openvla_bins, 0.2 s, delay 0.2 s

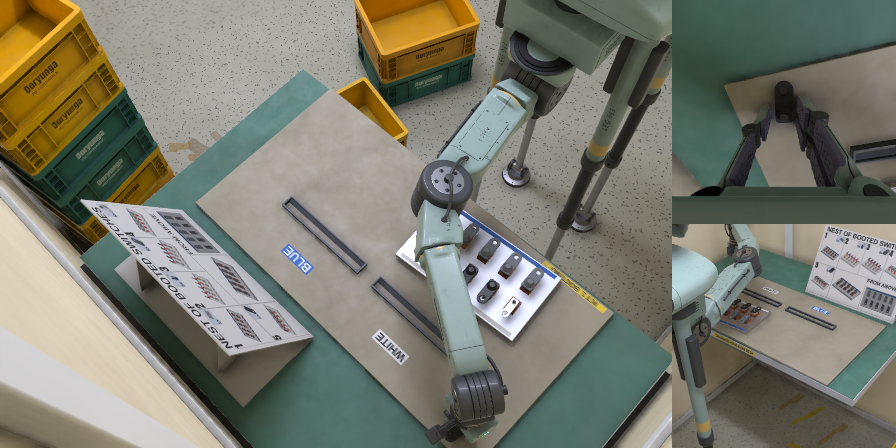R 235 369 1304, 8 44 90, -52 -75 41, 31. Base. Camera 1376, -8 -43 -90

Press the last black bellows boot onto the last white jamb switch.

128 128 128 128 128 128 26 128 128 128
